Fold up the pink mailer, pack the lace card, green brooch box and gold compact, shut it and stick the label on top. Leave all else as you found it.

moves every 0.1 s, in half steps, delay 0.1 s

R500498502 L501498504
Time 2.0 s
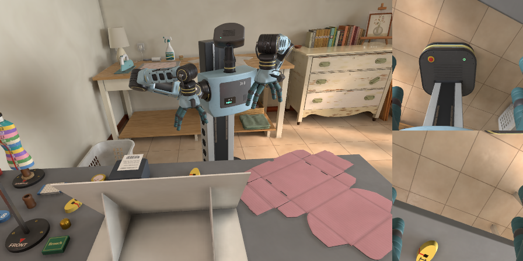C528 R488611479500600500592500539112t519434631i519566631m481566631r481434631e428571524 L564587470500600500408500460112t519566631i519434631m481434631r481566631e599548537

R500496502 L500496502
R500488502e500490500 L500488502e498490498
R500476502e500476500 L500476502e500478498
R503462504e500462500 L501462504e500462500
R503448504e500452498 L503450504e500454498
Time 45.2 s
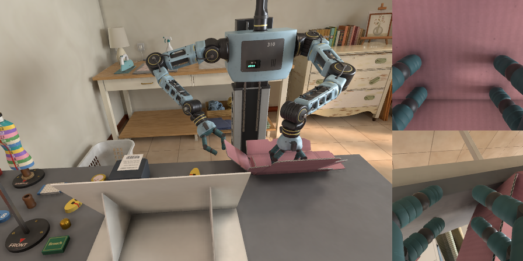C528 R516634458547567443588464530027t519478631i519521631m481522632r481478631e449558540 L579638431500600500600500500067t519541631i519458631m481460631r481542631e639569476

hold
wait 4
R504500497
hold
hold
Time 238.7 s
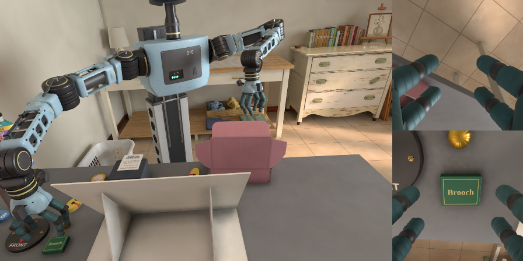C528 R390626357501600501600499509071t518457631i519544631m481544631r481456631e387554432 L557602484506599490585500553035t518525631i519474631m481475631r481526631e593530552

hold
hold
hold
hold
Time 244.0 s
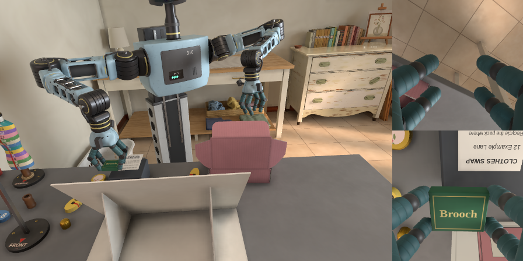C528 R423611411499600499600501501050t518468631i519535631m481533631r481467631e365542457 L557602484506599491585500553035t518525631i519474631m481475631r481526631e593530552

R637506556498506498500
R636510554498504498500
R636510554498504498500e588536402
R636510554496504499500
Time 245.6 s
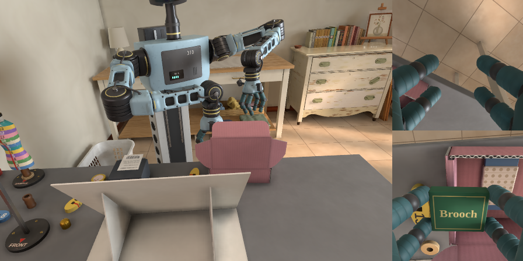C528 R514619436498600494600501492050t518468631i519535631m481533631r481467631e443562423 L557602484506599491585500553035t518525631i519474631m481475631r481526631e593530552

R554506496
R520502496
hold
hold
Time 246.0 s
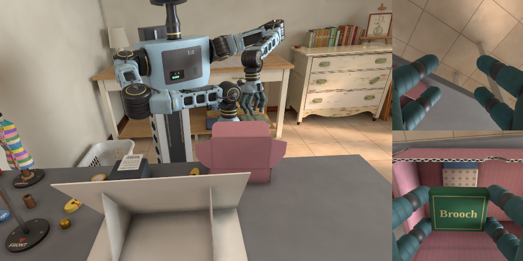C528 R523620436498600493600501493050t518468631i519535631m481533631r481467631e449562425 L557602484506599490585500553035t518525631i519474631m481475631r481526631e593530552

hold
R497524493
R495546487
R495566487
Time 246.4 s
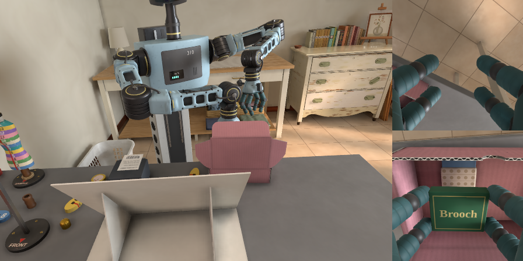C528 R523620435499600493600501493050t518468631i519535631m481533631r481467631e449562425 L557602484506599490585500553035t518525631i519474631m481475631r481526631e593530552

R496572491
R497564494
R498550498500500498500
R498532500
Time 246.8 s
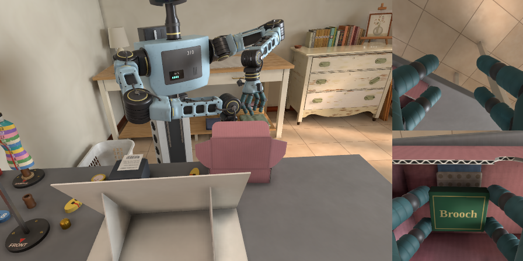C528 R523631433499600493600501493050t518468631i519535631m481533631r481467631e449567426 L557602484506599490585500553035t518525631i519474631m481475631r481526631e593530552

hold
hold
hold
Rt500508499i500487498m500488498r500512498
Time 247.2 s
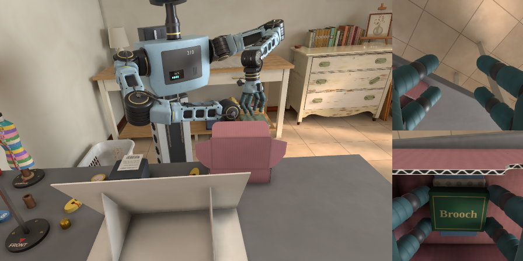C528 R523635433499600493600500493050t518468631i519535631m481533631r481467631e448569426 L557602484506599490585500553035t518525631i519474631m481475631r481526631e593530552

R498500500t500503500i500496500m500496500r500504500
Rt500499500i500501500m500501500r500499500
Rt500497500i500503500m500503500r500497500
Rt500495500i500505500m500505500r500495500
Rt500489500i500509500m500509500r500490500
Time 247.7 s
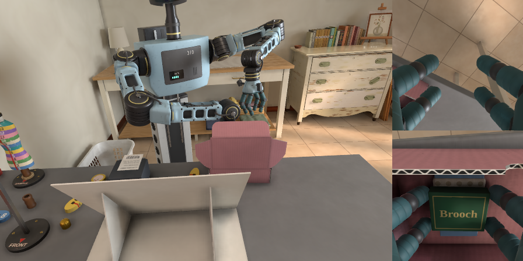C528 R523635433499600493600500493054t518467631i519537631m481536631r481465631e448569426 L557602484506599490585500553035t518525631i519474631m481475631r481526631e593530552

R498498500t500491500i500507500m500507500r500492500
Rt500494500i500503500m500504500r500495500
Rt500499500
hold
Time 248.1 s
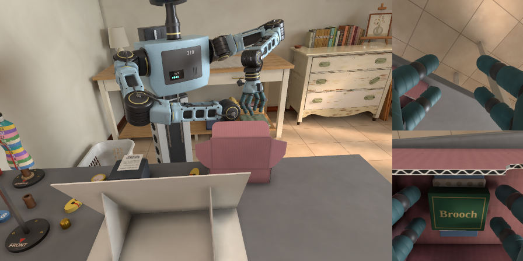C528 R523635433499600493600500493070t518457631i519543631m481543631r481457631e448569426 L557602484506599490585500553035t518525631i519474631m481475631r481526631e593530552

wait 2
R498494500
R498476500
R497452505e500476492
R491422516e495464487
R477404529
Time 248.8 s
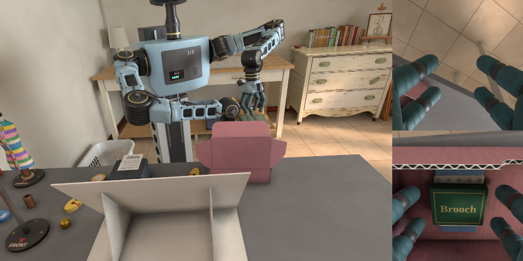C528 R523631433500600493600500493070t518457631i519543631m481543631r481457631e448566425 L557602484506599490585500553035t518525631i519474631m481475631r481526631e593530552

R445416533
R408440529
R378464521
R360480514502500502500
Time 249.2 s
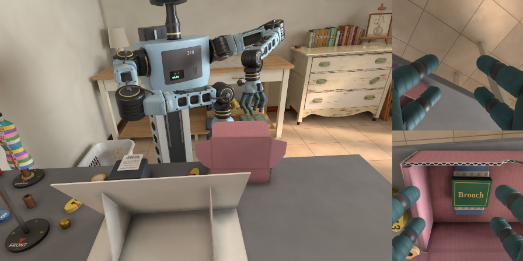C528 R517619437500600493600499493070t518457631i519543631m481543631r481457631e442562423 L557602484506599490585500553035t518525631i519474631m481475631r481526631e593530553

R356488501
R355490488505498503500
R357490474e352474515
R357490464505496503500
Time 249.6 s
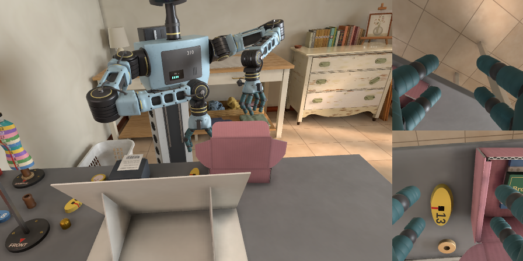C528 R495616438501600493600499493070t518457631i519543631m481543631r481457631e421561421 L557602484506599490585500553035t518525631i519474631m481475631r481526631e593530553

R356490460504496501500
R357490455504496501500
R357490455504496501500
R357490453504496501500
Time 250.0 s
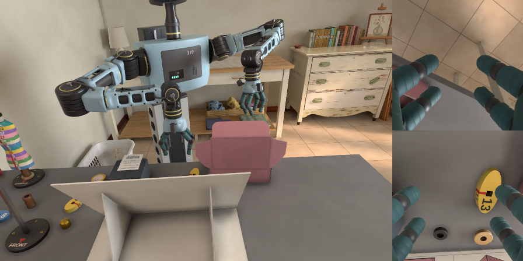C528 R473615431500600496600499495070t518457631i519543631m481543631r481457631e396556426 L557602484506599490585500553035t518525631i519474631m481475631r481526631e593530552

R357490453505496503500
R358490457505496503500
R359492463504498501500
R358494472504498501500
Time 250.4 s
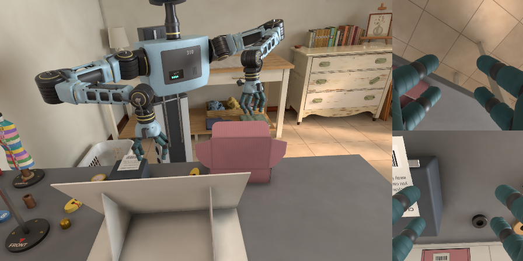C528 R450613423500600498600500498070t518457631i519543631m481543631r481457631e376549441 L557602484506599490585500553035t518525631i519474631m481475631r481526631e593530552

R357498484e432460614
R357500498e441462621
R356504511e454464625
R357508521e464464625
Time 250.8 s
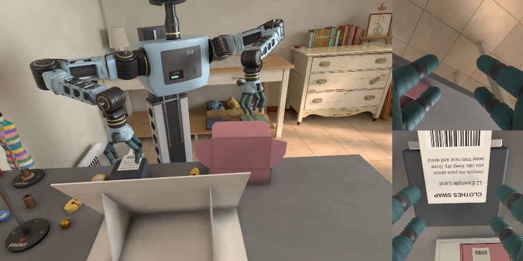C528 R428613419500600500600500499070t518457631i519543631m481543631r481457631e364542459 L557602484506599490585500553035t518525631i519474631m481475631r481526631e593530552

R358512526e476466622
R367516529
R387534529
R415554526
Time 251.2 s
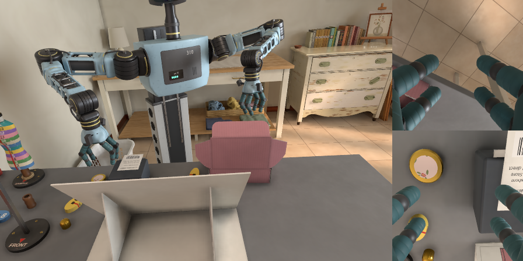C528 R405615422500600500600500499070t518457631i519543631m481543631r481457631e359537479 L557602484506599491585500553035t518525631i519474631m481475631r481526631e593530552

R448578526
R474592523
R489572518
Re498510490
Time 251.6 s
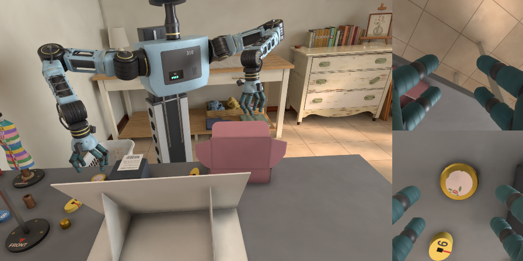C528 R394627427500600501600500499070t518457631i519543631m481543631r481457631e359535482 L557602484506599490585500553035t518525631i519474631m481475631r481526631e593530552

R499516506
R501504504
hold
hold
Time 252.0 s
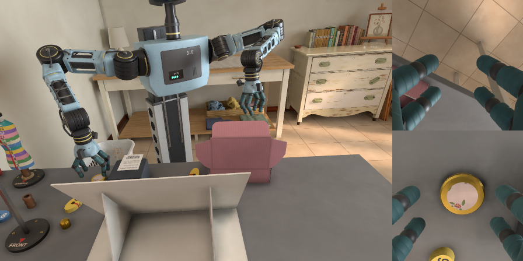C528 R394631427500600500600500499070t518457631i519543631m481543631r481457631e359536482 L557602484506599490585500553035t518525631i519474631m481475631r481526631e593530552

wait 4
R498498500
hold
hold
R500500502
hold
hold
R506516501
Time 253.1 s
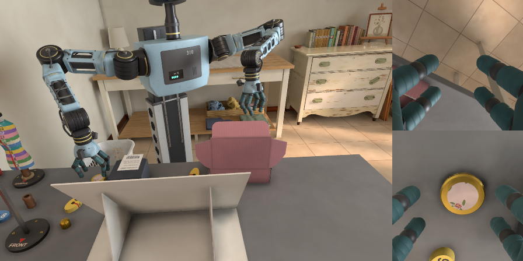C528 R394631427500600500600500499070t518457631i519543631m481543631r481457631e359536482 L557602484506599491585500553035t518525631i519474631m481475631r481526631e593530552

R510532500498500498500
R510546500
R506548499
R502534502
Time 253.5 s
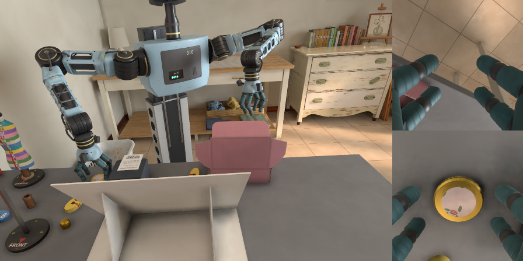C528 R395636427500600500600500499070t518457631i519543631m481543631r481457631e359537479 L557602484506599490585500553035t518525631i519474631m481475631r481526631e593530552

R500518502
hold
hold
hold
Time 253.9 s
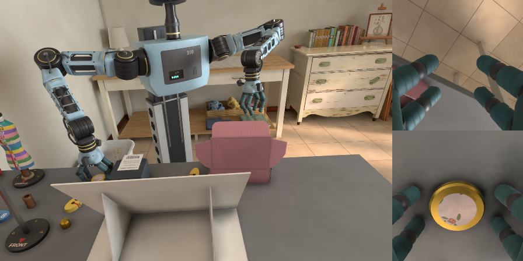C528 R395639427500600499600500499070t518457631i519543631m481543631r481457631e359538476 L557602484506599490585500553035t518525631i519474631m481475631r481526631e593530552

Rt500507500i500494500m500494500r500506500
Rt500513500i500488500m500488500r500512500
hold
Rt500512500i500488500m500488500r500512500
Rt500507500i500488500m500490500r500512500
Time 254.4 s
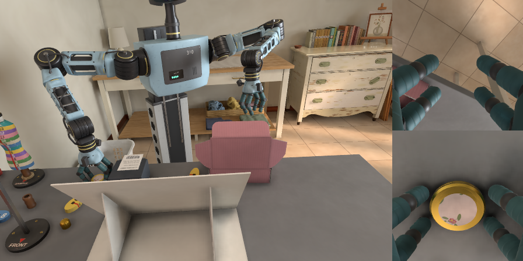C528 R395639427500600500600500499050t518468631i519535631m481533631r481466631e359538476 L557602484506599490585500553035t518525631i519474631m481475631r481526631e593530552

Ri500495500m500495500r500505500
Rt500502500i500495500m500498500r500505500
Rt500499500i500494500m500500499r500505500
Rt500504500i500493499m500493499r500506499
Rt500508498i500487497m500486497r500513497
Rt500512497i500482495m500481495r500518495
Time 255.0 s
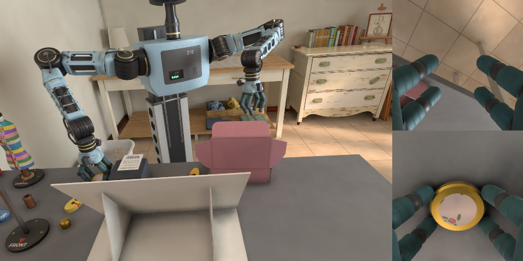C528 R395639427500600500600500498043t518470631i519530631m481529631r481470631e359538476 L557602484506599490585500553035t518525631i519474631m481475631r481526631e593530552

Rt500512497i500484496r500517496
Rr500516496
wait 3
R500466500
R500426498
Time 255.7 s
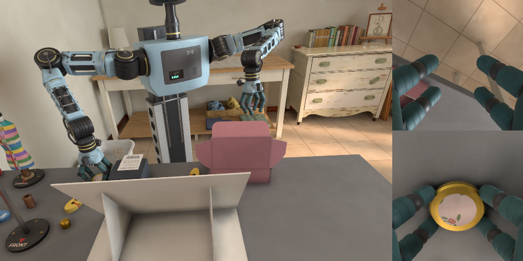C528 R395639427500600500600500499040t519472630i519528631m481527631r481472631e359538476 L557602484506599490585500553035t518525631i519474631m481475631r481526631e593530552

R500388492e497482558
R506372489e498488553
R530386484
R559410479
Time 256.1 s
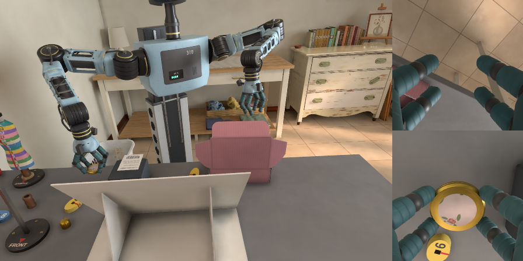C528 R397620425500600499600500498040t519472630i519528631m481527631r481472631e359535484 L557602484506599490585500553035t518525631i519474631m481475631r481526631e593530552

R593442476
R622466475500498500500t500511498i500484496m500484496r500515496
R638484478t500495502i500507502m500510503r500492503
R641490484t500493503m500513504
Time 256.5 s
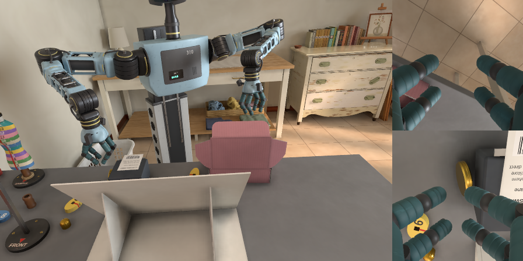C528 R410613421500600500600500499014t519483628i519513627m481511627r481487627e359537477 L557602484506599491585500553035t518525631i519474631m481475631r481526631e593530552

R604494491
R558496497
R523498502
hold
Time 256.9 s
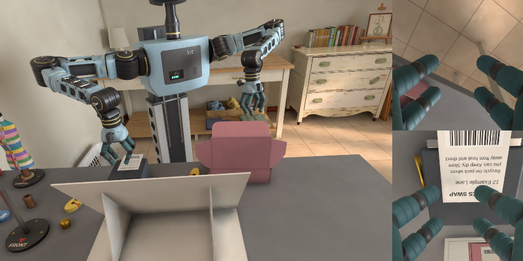C528 R426613419500600499600500499032t519475631i519524631m481524631r481476631e363541460 L557602484506599491585500553035t518525631i519474631m481475631r481526631e593530552

hold
hold
R478500504503524493500t500492500i500509500m500508500r500491500
R454498506505548485500t500482500i500519500m500518500r500482500
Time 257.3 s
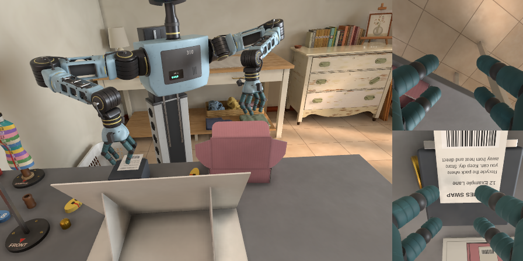C528 R426613420501600500600499497035t519474631i519525631m481526631r481474631e363541461 L557602484506599491585500553035t518525631i519474631m481475631r481526631e593530552

R434498508508566478500
R428498509510572476500i500512500
R428500509509574474500
R430502509511576473500e488490588
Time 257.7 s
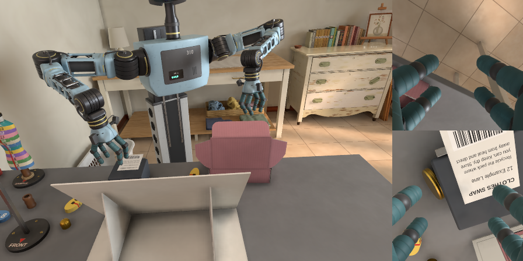C528 R417613421512599502593490465067t519458631i519541631m481541631r481459631e360538471 L557602484506599490585500553035t518525631i519474631m481475631r481526631e593530552

R436506508515572471500
R440508507518570466500r500499500
R448514506523564461500
R456518504524560457500
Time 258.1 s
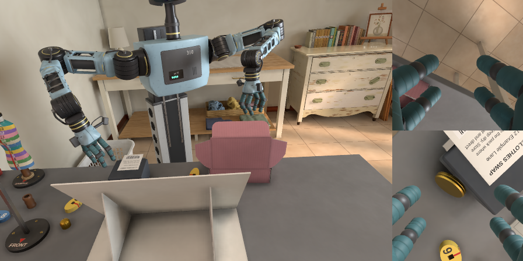C528 R407614422532595503565480427068t519458631i519542631m481542631r481458631e358537486 L557602484506599490585500553035t518525631i519474631m481475631r481526631e593530552

R462524505528558454500
R466526504528556452500
R470530504529552448500e498542509
R474536503530546445500e496550499
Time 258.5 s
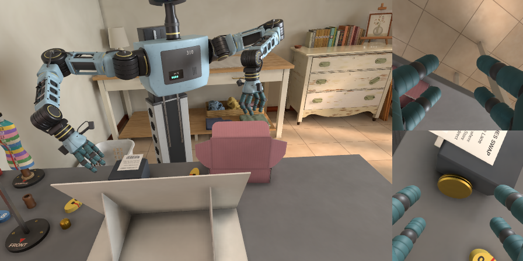C528 R402617422554584503538480410068t519458631i519542631m481542631r481458631e358539489 L557602484506599490585500553035t518525631i519474631m481475631r481526631e593530552

R484546501532538441500e498562480 Le500498498
R492554501533530439500
R500564500533524435500e508586446
R504564499531518435500e516602446
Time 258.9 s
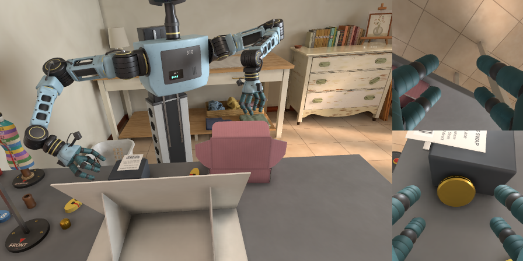C528 R400624422579562503512490401068t519458631i519542631m481542631r481458631e358548486 L557602484506599490585500553035t518525631i519474631m481475631r481526631e593530552

R506546499522512453500e517584462
hold
R503508504504502491500
R501502504502500498500
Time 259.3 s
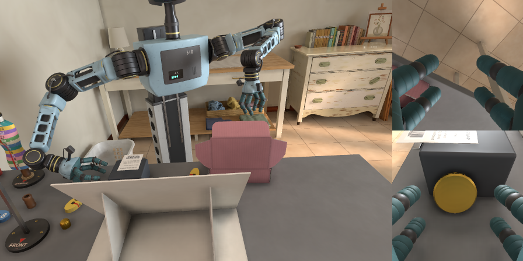C528 R401631422592539504504500400068t519458631i519542631m481542631r481458631e360562479 L557602484506599490585500553035t518525631i519474631m481475631r481526631e593530552

R501500504
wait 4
R501498504
hold
hold
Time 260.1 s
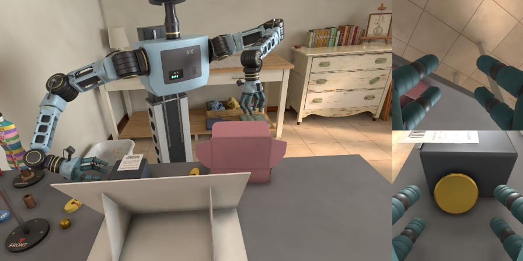C528 R401631422592539504504500400068t519458631i519542631m481542631r481458631e360562479 L557602484506599491585500553035t518525631i519474631m481475631r481526631e593530552

hold
R513506504499496504500e500506502
R527512503499494506500e502506500
R535516504500492508500
R537514503499494506500
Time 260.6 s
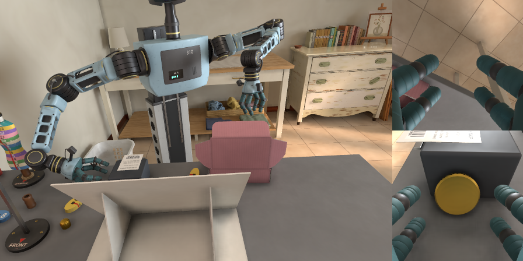C528 R403632422591541506506500400068t519458631i519542631m481542631r481458631e360563479 L557602484506599491585500553035t518525631i519474631m481475631r481526631e593530552

R531514504e504518511
R527512505e508538523
R519508503e509536525
Re507524513
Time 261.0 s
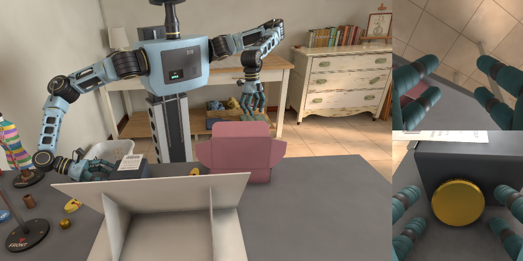C528 R408635423590543507508500400068t519458631i519542631m481542631r481458631e361566480 L557602484506599491585500553035t518525631i519474631m481475631r481526631e593530552

hold
hold
hold
Ri500501501
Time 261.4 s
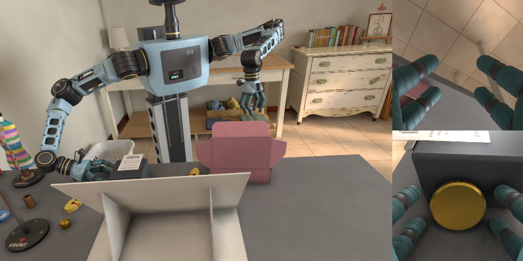C528 R409635423590543507508500400068t519458631i519542631m481542631r481458631e362569482 L557602484506599490585500553035t518525631i519474631m481475631r481526631e593530552

Rt500512500i500488500m500488500r500512500
R503500504e503508504
Rt500512500i500488500m500488500r500512500e503510506
Rt500505500i500488500m500489500r500511500
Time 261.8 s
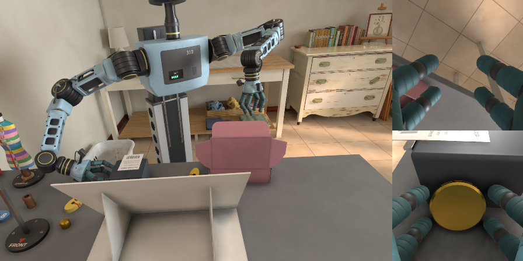C528 R409635423590543507508500400051t519467631i519535631m481534631r481466631e362569482 L557602484506599491585500553035t518525631i519474631m481475631r481526631e593530552

R503500504t500505500i500495500m500495500r500505500
Rt500502500i500495500m500495500r500505500
Rt500506499i500493499m500494499r500507499
Rt500511497i500485496m500485496r500515496
Rt500516495i500477493m500478493r500521493
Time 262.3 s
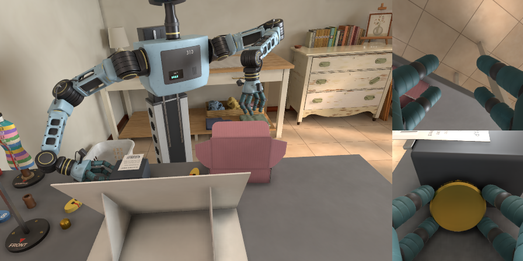C528 R410635423590543507508500400043t519471631i519531631m481528631r481473631e362570483 L557602484506599491585500553035t518525631i519474631m481475631r481526631e593530552

Rt500514496
Rt500511497i500482495m500482495r500516495
Rt500508498i500485496m500486496r500512496
hold
R500498502t499509498i500484496m500485496r500513496
Rt499511497i500482495m500483495r500516495
Rt499513497i500480495m500481495r500518495
R498496502i500479494m500480494r500519494
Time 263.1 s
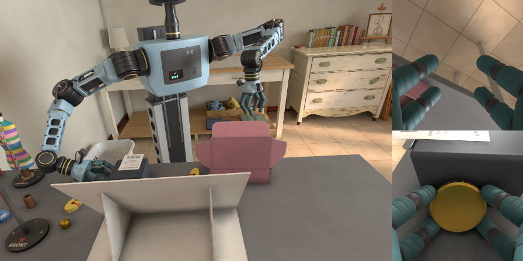C528 R410635423590543507508500400040t519472630i519529631m481527631r481474631e362570483 L557602484506599491585500553035t518525631i519474631m481475631r481526631e593530552

R490490502498500502500
R480480500497498507500
R470474502489498518500
R467468500481496530500
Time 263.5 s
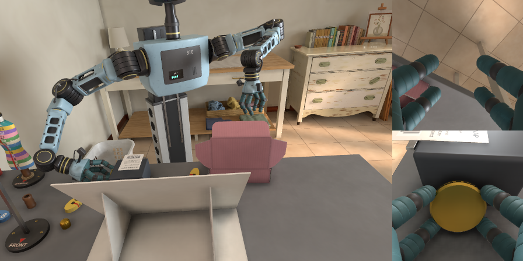C528 R408634423589545507509499400040t519472630i519529631m481527631r481474631e362569483 L557602484506599491585500553035t518525631i519474631m481475631r481526631e593530552

R468466502473494542500
R472466501468490549500
R478466502467482551500
R484468501469474553500e493454526
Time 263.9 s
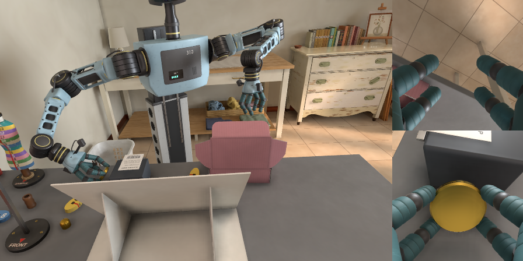C528 R402629422574567502516485402040t519472630i519529631m481527631r481474631e359559491 L557602484506599491585500553035t518525631i519474631m481475631r481526631e593530552

R490470500471468552500
R494472499473464552500
R496472499473462552500
R498474500475464550500
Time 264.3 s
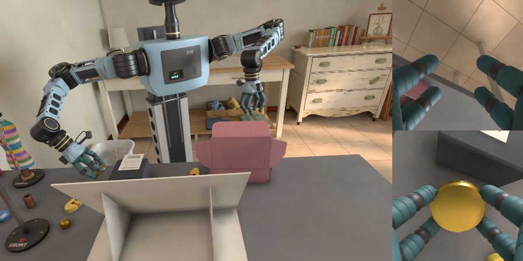C528 R400625422555584502536479409040t519472630i519529631m481527631r481474631e358554492 L557602484506599491585500553035t518525631i519474631m481475631r481526631e593530552

R498480500482474536500
hold
hold
hold
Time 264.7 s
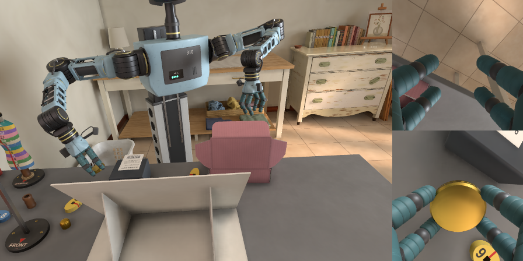C528 R399623422538593500552479417040t519472630i519529631m481527631r481474631e358549492 L557602484506599491585500553035t518525631i519474631m481475631r481526631e593530552

hold
hold
R510486500495480515500
R522472496491458530500e498486466
R531460492489442541500e498482447
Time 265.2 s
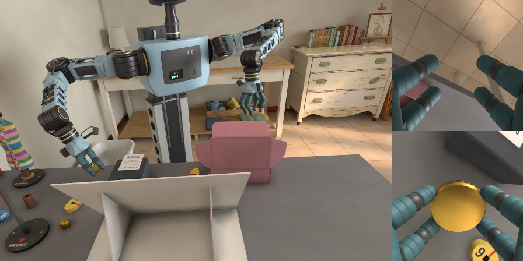C528 R399622422536593500554479419040t519472630i519529631m481527631r481474631e358548492 L557602484506599490585500553035t518525631i519474631m481475631r481526631e593530552

R537458491488436545500e503482438
R547460489489436541500e503488428
R561466489491438536500
R581472489491442526500
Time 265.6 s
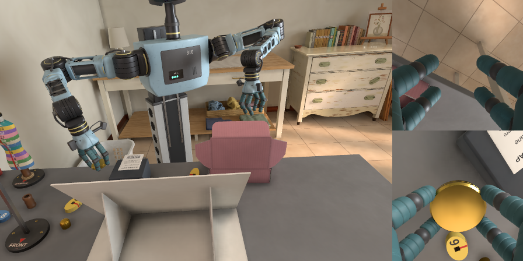C528 R404617420513599502581491442040t519472630i519529631m481527631r481474631e358546483 L557602484506599491585500553035t518525631i519474631m481475631r481526631e593530552

R599480488493444518500
R618486490496448509500
R629492494497454505500
R635496505498462500500
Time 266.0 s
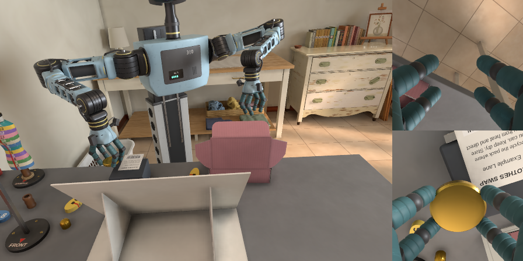C528 R419613418500600500596500471040t519472630i519529631m481527631r481474631e361545467 L557602484506599491585500553035t518525631i519474631m481475631r481526631e593530552

R637498515498472500500
R638502529498482498500
R635504538496490499500
R634506544496494499500
